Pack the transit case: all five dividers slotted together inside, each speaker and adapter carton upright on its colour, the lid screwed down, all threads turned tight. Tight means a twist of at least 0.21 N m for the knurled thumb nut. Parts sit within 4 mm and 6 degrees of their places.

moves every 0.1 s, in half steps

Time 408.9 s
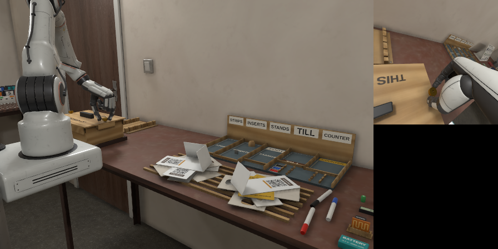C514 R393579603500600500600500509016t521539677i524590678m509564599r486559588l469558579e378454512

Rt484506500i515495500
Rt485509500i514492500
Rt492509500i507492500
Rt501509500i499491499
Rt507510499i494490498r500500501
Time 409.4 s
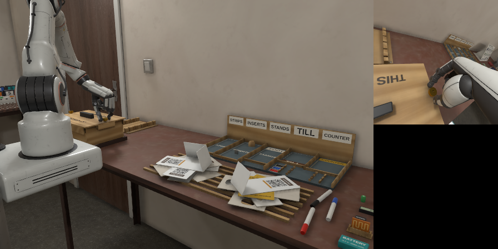C514 R393579603500600500600500509001t503550677i540581678m509564599r486559588l469558579e378454512

Rt508509499i494490497
Rt508505500i495493498
Rt509504499i495493497
Rt509504499i494494497
Rt510505498i493493496
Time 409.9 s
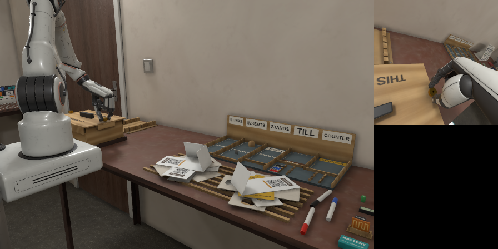C514 R393579603500600500600500509002t509549677i535582679m509564599r486559588l469558579e378454512

Rt511505498i493493497
Rt511506498i493492497
Rt511507498i494492497
Rt510509497i495491497
hold
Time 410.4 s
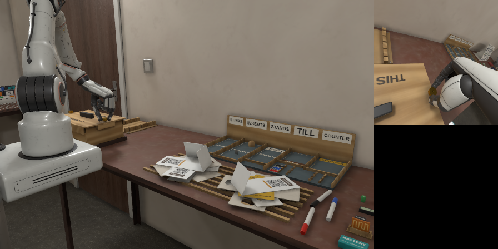C514 R393579602500600500600500509009t519544677i524586678m509564599r486559588l469558579e378454512

Rt502498500i498502500
Rt501495500i500505500
Rt499496500i502504500
Rt493499500i508502500
Rt485504500i513497500
